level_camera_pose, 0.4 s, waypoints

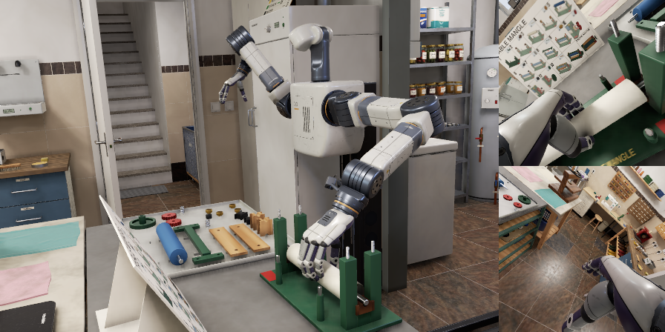R -82 121 2202, 0 100 0, -93 0 -36, 96, tips 15 -12 123, 21 106 124, 4 106 125, -13 107 122, -28 104 102. L 133 434 915, 1 100 -1, 92 0 38, 42, tips 15 -18 124, 21 -75 125, 4 -75 126, -12 -75 121, -27 -72 109. Base. Camera 501, -1 20 98, 100 6 0
R479530801500600500407500464096t500500500i500500500m500500500r500500500l500500500 L533608479501600499592500538042t500500500i500500500m500500500r500500500l500500500 B500500500

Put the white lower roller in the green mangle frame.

R480530801500600500407500464096 L533609479500600499592500538027t500458484i499523494m500513496r500506499l501502500
